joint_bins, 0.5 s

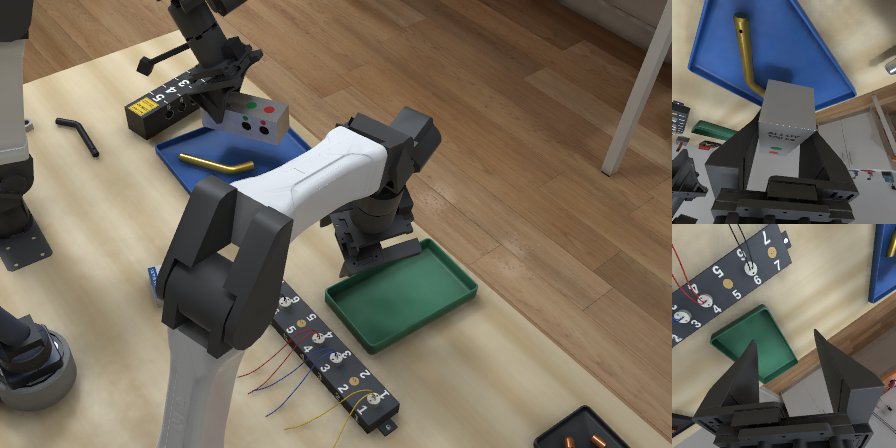R joints 20 18 86 59 76 35, 401 -103 120, 18 32 -93, 19 91 36, 74. L joints -1 12 98 52 68 -53, 436 279 92, 29 -37 -89, 82 58 3, 50. Camera -10 -654 881, 42 56 -72, 83 -56 4

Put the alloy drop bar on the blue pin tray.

128 128 128 128 128 128 253 127 140 117 121 130 149 133
